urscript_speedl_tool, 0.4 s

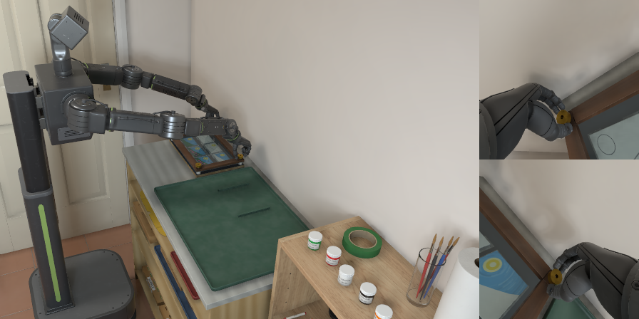R 67 1102 1837, 0 100 0, 80 0 60, 27, tips 12 19 104, 20 59 105, 5 59 105, -8 34 54, -18 33 49. L -73 1101 2114, 1 100 0, -80 0 -60, 25, tips 15 -20 104, 19 -58 105, 5 -58 105, -8 -33 53, -18 -33 48. Base. Camera 2000, 3 52 85, 100 -6 0

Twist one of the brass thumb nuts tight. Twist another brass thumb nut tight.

speedl(in_tool([-0.001, -0.001, 0.000, 0.00, 0.00, 0.37]), a=5) # right
rq_move(236) # right
set_thumb([-0.001, 0.014, -0.003]) # right
set_index([-0.002, -0.003, -0.002]) # right
set_middle([0.000, -0.002, -0.002]) # right
set_ring([0.000, 0.000, 0.000]) # right
set_little([0.000, 0.000, 0.000]) # right
speedl(in_tool([0.000, 0.003, 0.000, -0.01, 0.00, 0.37]), a=5) # left
rq_move(240) # left
set_thumb([0.004, -0.032, -0.012]) # left
set_index([-0.002, 0.011, -0.005]) # left
set_middle([0.000, 0.011, -0.008]) # left
set_ring([0.000, -0.002, -0.006]) # left
set_little([-0.001, -0.003, -0.002]) # left
set_base([0.000, 0.000, 0.000])
